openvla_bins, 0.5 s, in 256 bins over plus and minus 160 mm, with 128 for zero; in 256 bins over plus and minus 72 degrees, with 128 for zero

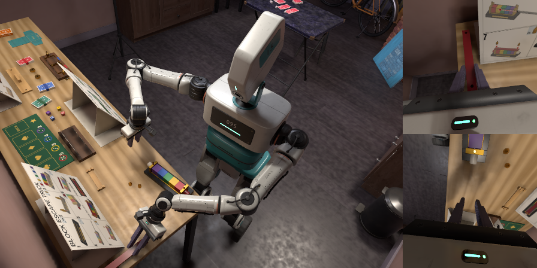R -321 37 1329, -28 48 83, -66 54 -53, 32. L -271 457 1116, -52 80 28, -67 -59 44, 27. Base. Camera 1192, 8 -65 -76

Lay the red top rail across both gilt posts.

128 128 128 128 128 128 64 156 119 104 129 135 133 0 128 128 128
